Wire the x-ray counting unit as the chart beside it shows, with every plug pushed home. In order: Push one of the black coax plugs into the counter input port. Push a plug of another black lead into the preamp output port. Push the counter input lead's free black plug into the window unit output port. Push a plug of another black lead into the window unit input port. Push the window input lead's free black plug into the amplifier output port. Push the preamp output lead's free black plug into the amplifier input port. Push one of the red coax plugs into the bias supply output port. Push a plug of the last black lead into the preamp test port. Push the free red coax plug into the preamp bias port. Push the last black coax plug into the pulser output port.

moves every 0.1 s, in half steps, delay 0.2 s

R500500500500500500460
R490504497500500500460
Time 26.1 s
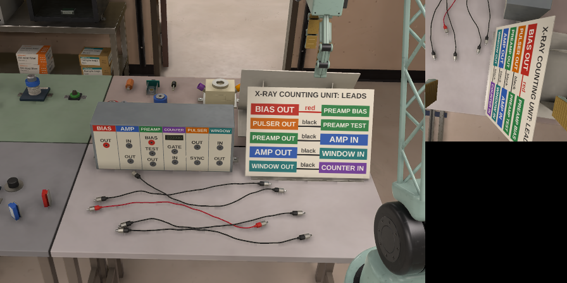C536 R578667580500600500501500600176e596527478

R475508494500498500460
R449516489500496500460
R422524482500496500460
R399532476500496502460
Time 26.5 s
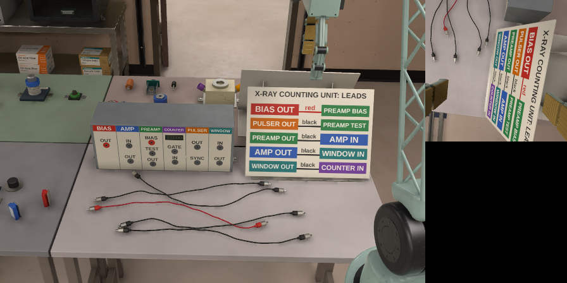C536 R573669579500600500500500600138e593527478

R387534473500494502460
R383536472500492504460
R378536470500492504460
R381536472498494504460
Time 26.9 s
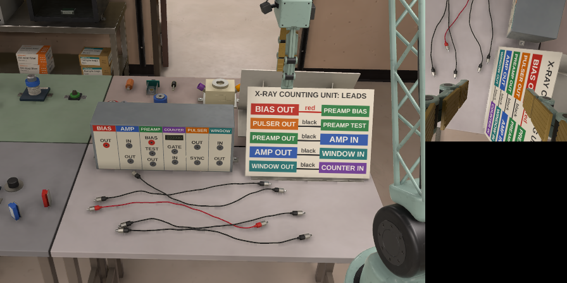C536 R550676574501600500496500600080e584529480

R383536472499494506463
R383538472499494506500
R381536472501494506500
R379538474501492506500
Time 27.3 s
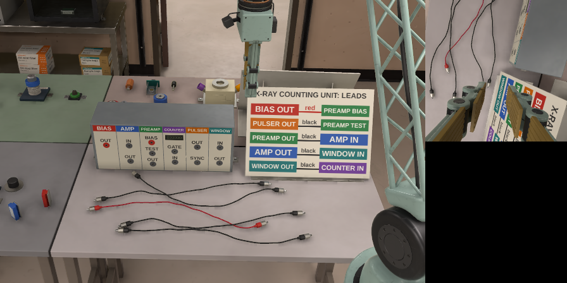C536 R525684568500600500492500600029e571533483

R381538472499492506500
R381538472499494506500
R381538472499494506500
R381538472501494506500
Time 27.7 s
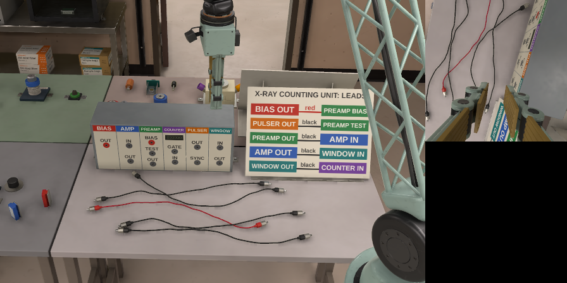C536 R500692563500600500487500599029e557538486

R381538474501494506500
R381538472499494506500
R381540474499494506500
R383540474501492506500
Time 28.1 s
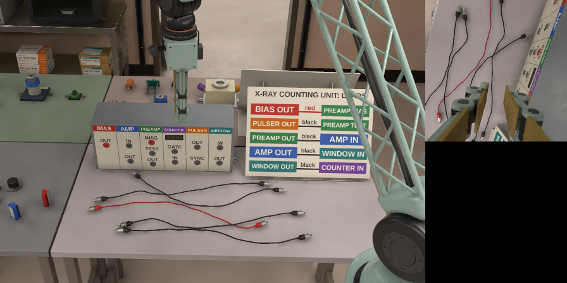C536 R478699558499600500483500599028e545544487

R383540474501492506500
R381542472501494506500
R381542474499494506500
R383544474499494506500
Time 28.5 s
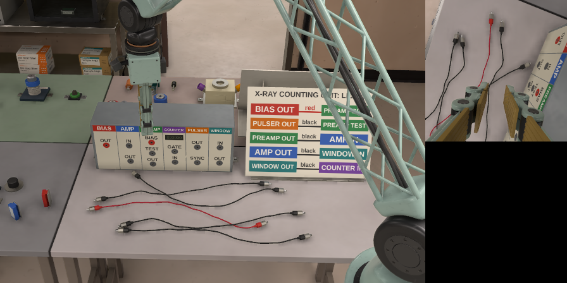C536 R450708551499600499477501597029e524556489

R387546477501494506500
R399546478501494508500
R418542480501494508500
R447536489
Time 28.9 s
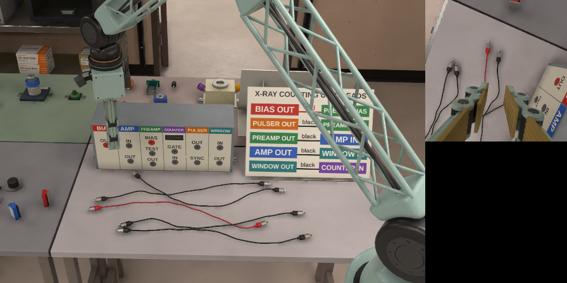C536 R426718546498600498473501596028e508569490

R469528495
R488518501
hold
hold
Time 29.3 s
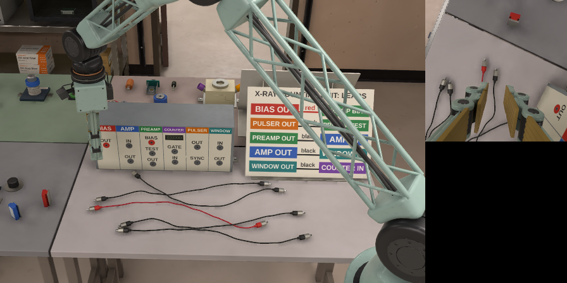C536 R418724544496600499472500596029e503574490

hold
hold
R500504500
R500514500e500516500
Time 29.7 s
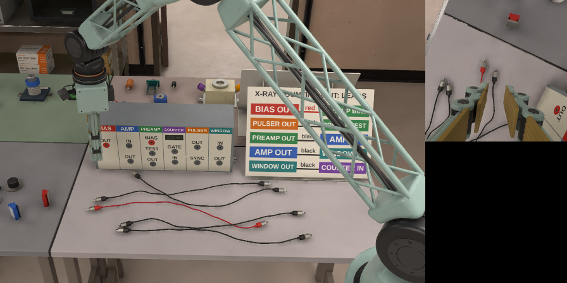C536 R418724545495600499472500596029e503574490

R500530500e500532500
R500546500e498546500
R500554500e496550502
R500554500e496550502
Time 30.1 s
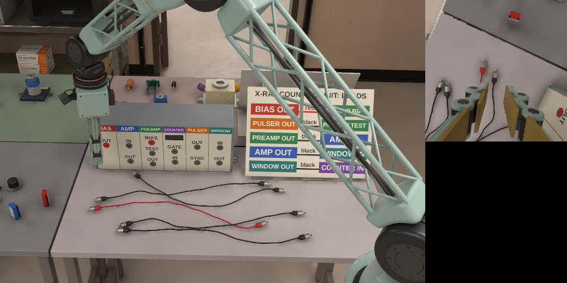C536 R418730545495600499472500596028e503579490

R500548500e498546500
R500542500e500544500
R500544500e500544500
R500544500e500544500
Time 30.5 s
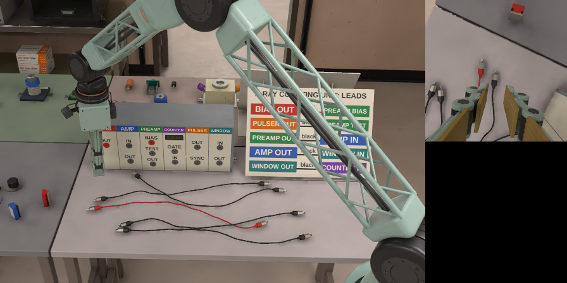C536 R418741545495600499472500596028e503589491

R500542500e500544500
R500542500e500544500
R500540500e500542500
R500530500e504538498
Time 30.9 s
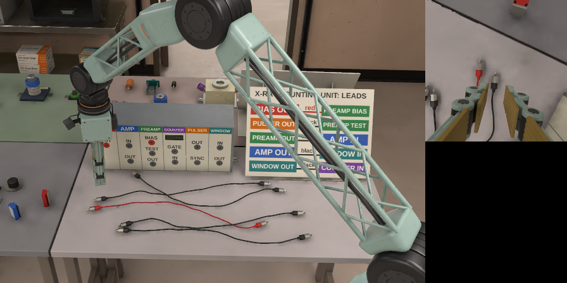C536 R418750545495600499472500596028e503599491

R500514500
R500504500
hold
hold
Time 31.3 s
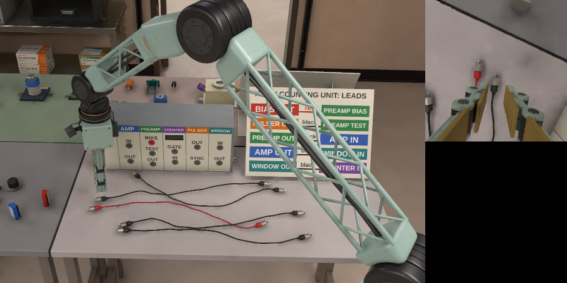C536 R418754545495600499472500596029e503604490

hold
R504516498
R508532497500498500500
R508550497
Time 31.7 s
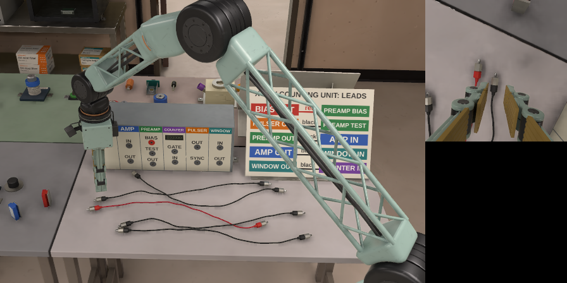C536 R418754545495600499472500596029e503603490

R504552498500498500500
R502546498
R500532500500498500472
R500518500
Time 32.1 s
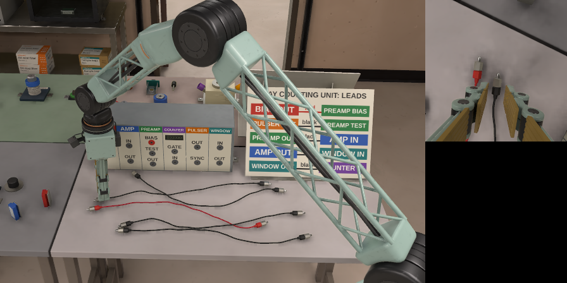C536 R420764544495600498470500596028e501607492

hold
hold
R500498500
hold
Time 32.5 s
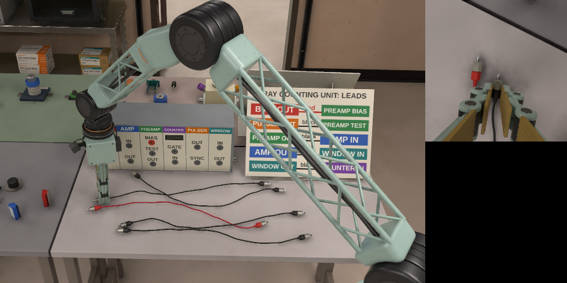C536 R420768544495600498470500595014e499609493

hold
hold
R500498500
R504486502
R508472503
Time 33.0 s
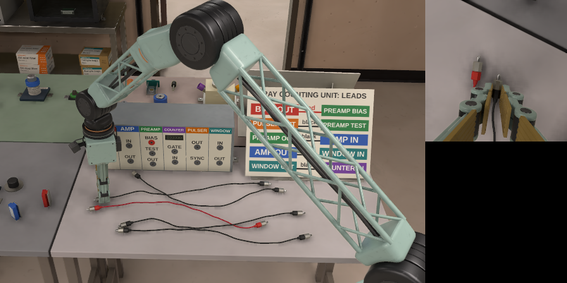C536 R420767544495600498470500595013e500609493

R523462508500504500500
R538462514500512500500
R550468519500528500500
R554476521498542498500
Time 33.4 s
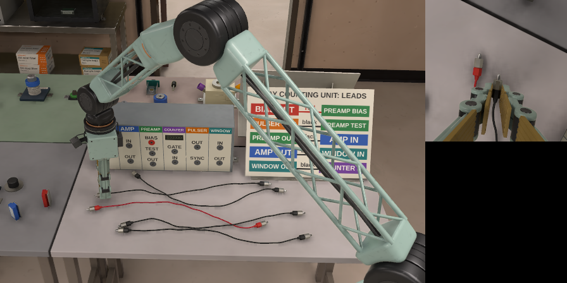C536 R423762545495600499472500596013e505603492

R556486520498558498500
R559490522500570498500
R559494522500578498500
R559494522500578496500
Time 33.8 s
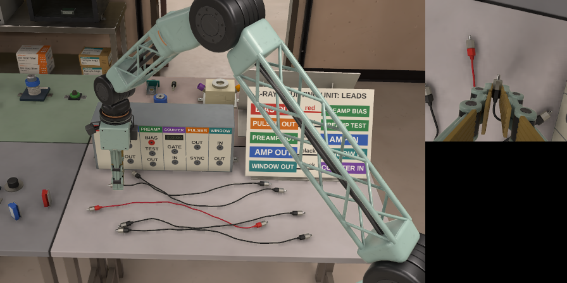C536 R435757549494600500507501600013e513597493

R559498522500578496500
R559498524500578498500
R559500524500578498500
R559502524500578498500
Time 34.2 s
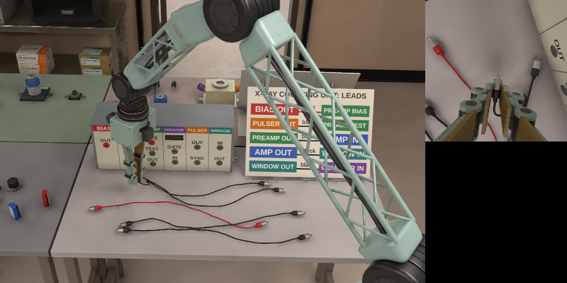C536 R445756553495600502555501584013e518594494

R559504524500578496500
R557504526500574498500
R555506529500564498500
R555508531502552498500
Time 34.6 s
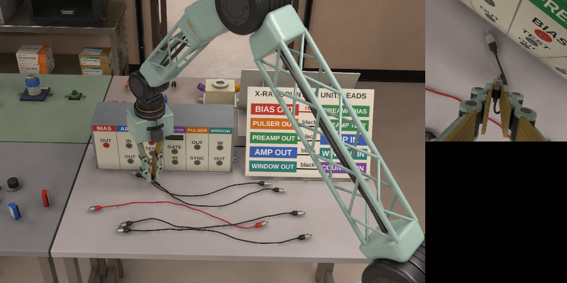C536 R460756559497600504594501534013e525590497

R550510535500534498500
R544510538500518498500
R528510535500508498500
R513506527
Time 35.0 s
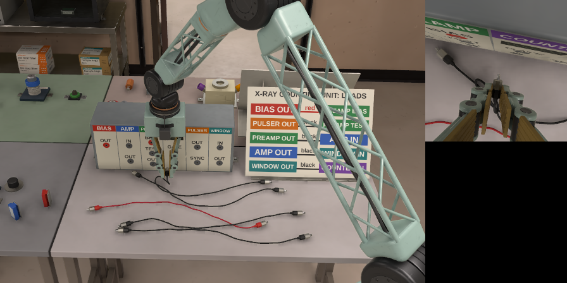C536 R470758565499600505600501503013e528590500

R503502514
hold
hold
hold
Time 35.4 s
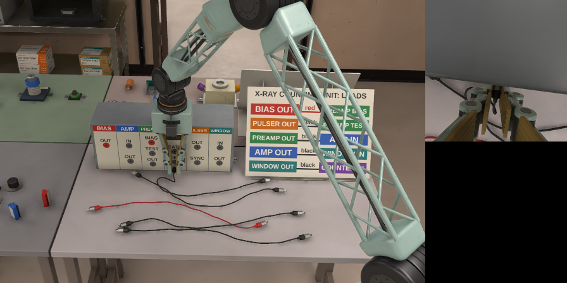C536 R474759571500600504600500499013e530592504

R499502508
R497502514
R498502518
R500500516
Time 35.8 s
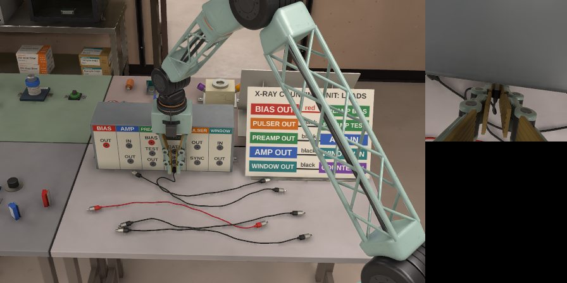C536 R473759572500600505600500499013e530593505

R500500522502500500500
R501500528
R500500536
R498500542
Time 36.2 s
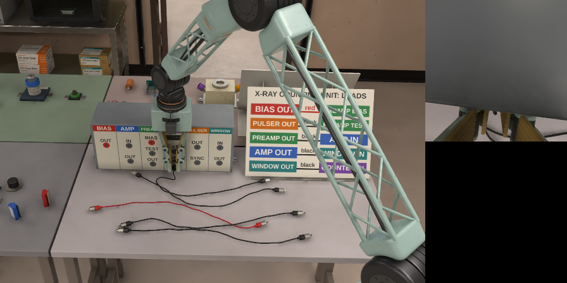C536 R473760574500600504600500499013e529594506

R496500541
R497500532
R497500530
hold
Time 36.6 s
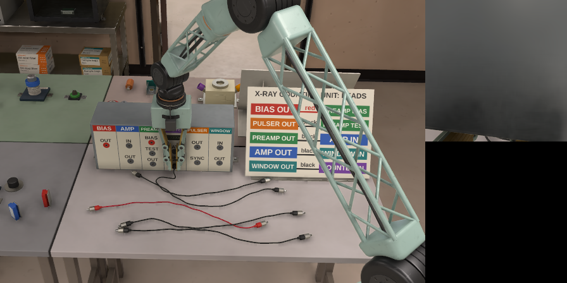C536 R473760576501600501600499499014e529596509

R499500526
R499500510
R500500496
R499498494
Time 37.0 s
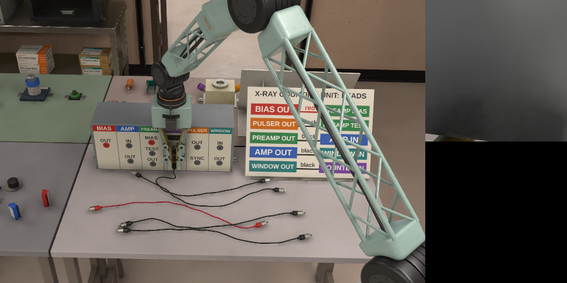C536 R473760577501600501600499499013e530596509

R502498496
hold
hold
R500500498502500500500 B500500500
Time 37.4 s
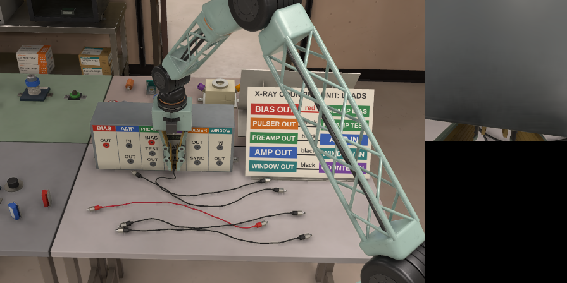C536 R473760576500600505600500499013e530594507

hold
hold
hold
R500500500
